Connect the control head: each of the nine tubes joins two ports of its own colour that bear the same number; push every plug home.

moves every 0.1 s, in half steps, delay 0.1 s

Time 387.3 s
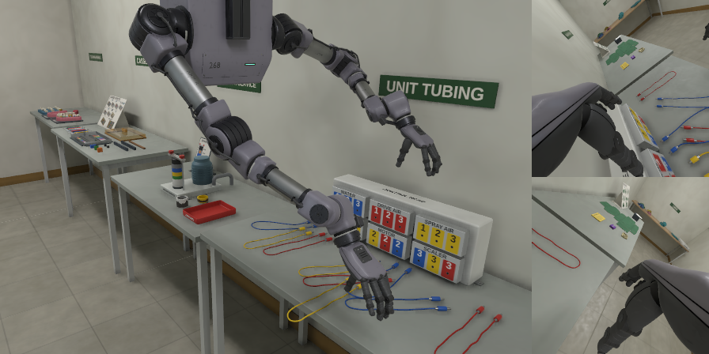C518 R561639453500600500562500421096t515488623i526605624m505606625r484606622l460602603e478553499 L622590562500600500438500579096t515512623i526395624m505394625r484394622l460398603e575512651

hold
Rm500498500
Rm500481499r501490501l500498501
Rm500456485r504458494l505476507
Rm500444462r505436467l511447495
Ri500499500m500457456r504447447l512439467
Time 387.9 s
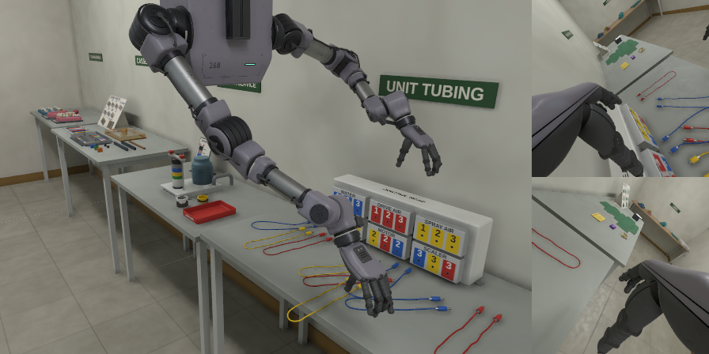C518 R561639453500600500562500421086t515488623i526605624m505574618r486579621l463588609e478553499 L622590562500600500438500579096t515512623i526395624m505394625r484394622l460398603e575512651

Rm500481468r501476456l508460453
Rm500495486r500496477l502488464
Ri500501500m500499493r500499493l499501484
Ri500499500m500500495r500500495l500501494
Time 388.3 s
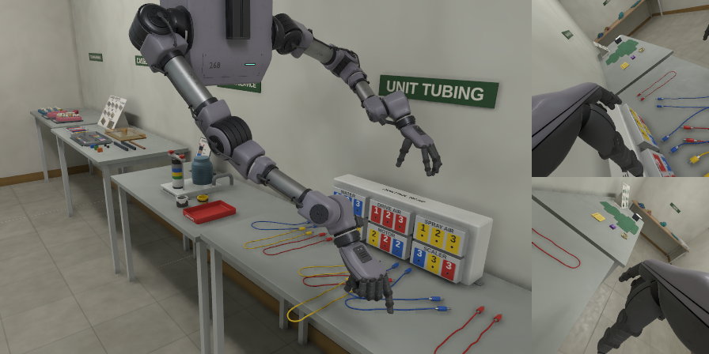C518 R561639453500600500562500421071t515488623i526604625m505543579r489540571l473537564e478553499 L622590562500600500438500579096t515512623i526395624m505394625r484394622l460398603e575512651

Rt500503501i499492501 L508478488501500496500
Rt500507501i499488501 L520442467504498491500e520482485
Rt500510501i499488500l500500499 L527414456504496486500e526480479
Rt500511501i499489496 L527406456504496486500e530464477
